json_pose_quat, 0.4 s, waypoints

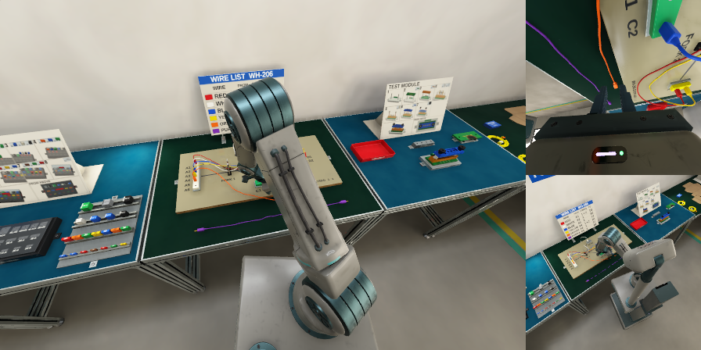R 463 83 934, 9 -58 -81, 100 6 8, 22. Base. Camera -1 152 1604, 62 2 -78, 3 -100 0
{"arm": {"position": [0.463, 0.083, 0.934], "rotation": [0.246, 0.663, 0.683, -0.183], "gripper": 0.022}, "base": [0.000, 0.000, 0.000]}

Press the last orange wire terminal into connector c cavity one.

{"arm": {"position": [0.465, 0.026, 0.912], "rotation": [0.319, 0.561, 0.721, -0.250]}}
